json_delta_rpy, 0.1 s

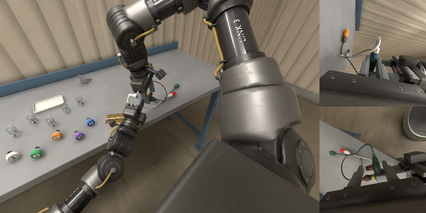R 466 -382 119, -2 -27 -96, -44 87 -23, 54. L 487 -358 107, 44 -87 22, -10 20 97, 18. Camera 108 -61 486, 51 -54 -67, -73 -69 0

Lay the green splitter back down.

{"right": {"position": {"x": 0.3, "y": -0.1, "z": 0.1}, "grip": 0.13}, "left": {"grip": 0.00}}
